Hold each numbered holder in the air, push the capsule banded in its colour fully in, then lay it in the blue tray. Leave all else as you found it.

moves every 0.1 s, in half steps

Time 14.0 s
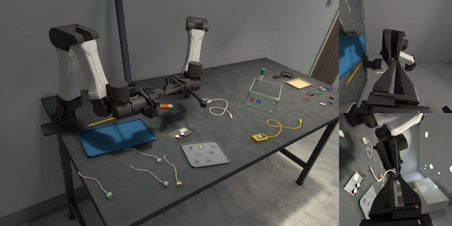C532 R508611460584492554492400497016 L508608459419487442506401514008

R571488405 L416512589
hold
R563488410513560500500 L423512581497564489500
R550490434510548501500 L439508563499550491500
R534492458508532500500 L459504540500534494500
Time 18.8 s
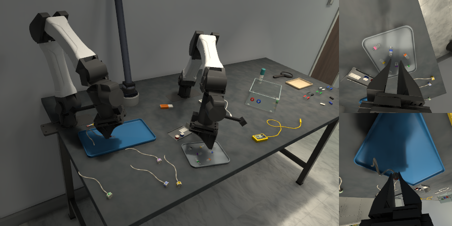C532 R464650433541591504504494600016 L557650431494599488481487403022

R506530468480500498500 L513518527
L510508522515492492500
R510506482 L508504515510494495500
hold
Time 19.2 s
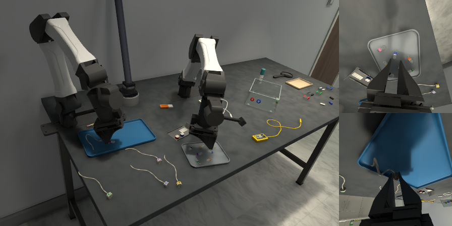C532 R465653430541591499504499600016 L558651433498600495484494401022

hold
L504502507
R501502496 L503504505
R500506500499500502500 L502510501500500500500
R499508502499502502500 L501518498499504502500
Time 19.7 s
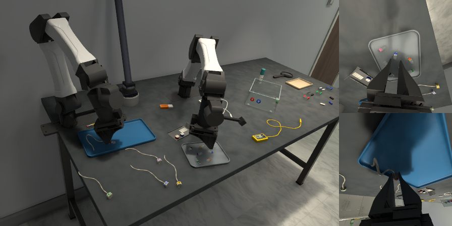C532 R465653430542591498504500600016 L558651433498600495484495401022

R501514504 L501526496
R503516503 L500530494
R504518501 L499530491497504503500
R505516497 L499528491499504504500
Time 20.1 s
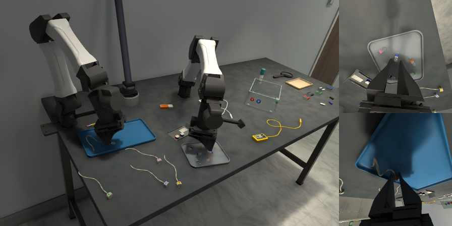C532 R465655431540591499504499600016 L558655434497600496484496401022

R506512495 L499522491
R506510495496502499500 L499516491
hold
hold
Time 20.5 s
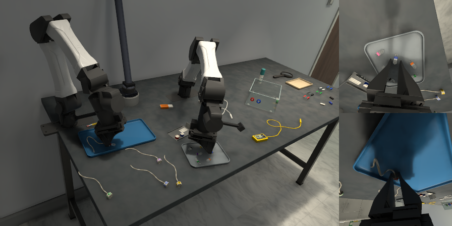C532 R465657431540591498504500600016 L558657433497600496483495402022

R504500495498502499500
hold
hold
L498508499500502500495
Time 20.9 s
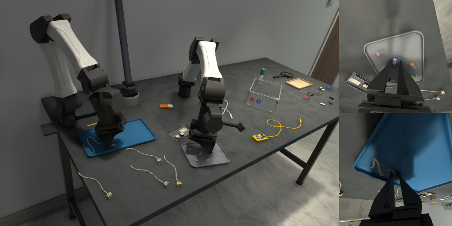C532 R465657431541591498504500600016 L558657433497600496483495402022

L498508501
L498510501502502501495
hold
L501506496
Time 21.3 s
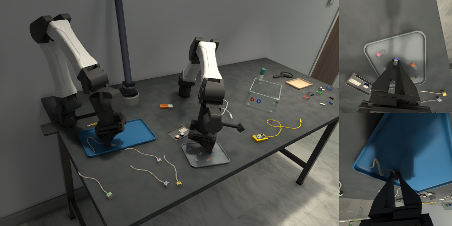C532 R465657431541591498504500600016 L558658434497600497483496402012

L501506498
R501500496500502500510 L501506498499502502496
R501500496500502500507
L498506499501502502497
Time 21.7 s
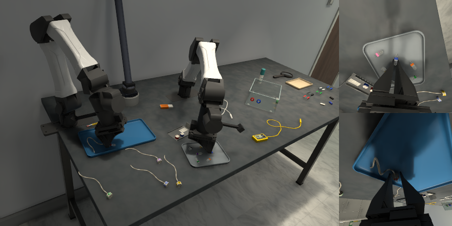C532 R465657431540591498505500600023 L558658433497600496483496402008

hold
R502496499498502499507
R502486499500502500500
R505472497
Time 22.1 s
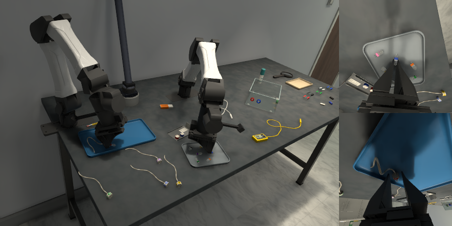C532 R466656431541591498504501600030 L558658433496600497483496402008

R521450486501508502500
R539436474503516505500 L498502499
R559436457505524506500 L495492503502502501500
R571444446506530506500 L492476506503500503500
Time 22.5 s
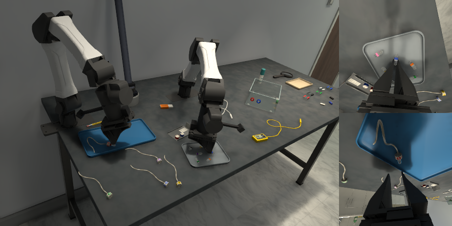C532 R474647425542591495509501600030 L558658433496600496483496402008

R577460438506532508500 L490456512503492509500
R584470431506532508500 L491440516505484518500
R587480428505532506500 L485436521506474527500
R589488427505532506500 L482436526508468536500
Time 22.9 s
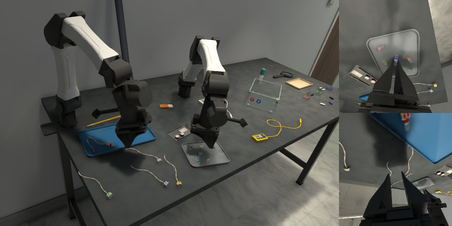C532 R488641414540591491522500597030 L558650432491599495489494401008

R589496427505532506500 L472442529511466541500
R591502429505530506500 L467446532511466545500
R592508432505532506500 L460452534513466548500
R591514434505532506500 L458456533513466548500
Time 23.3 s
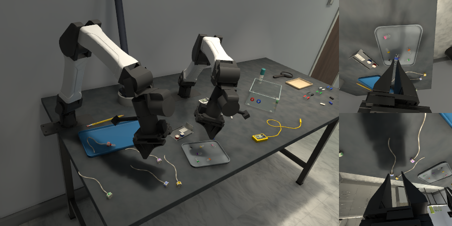C532 R504641402538592487535499594030 L556641434474596493505494400008

R589522435505536506500 L456458528510466549500
R579530438505538506500 L454460521506466548500
R563536450505536506500 L454458520502466547500
R543536463505534506500 L455454518502466547500
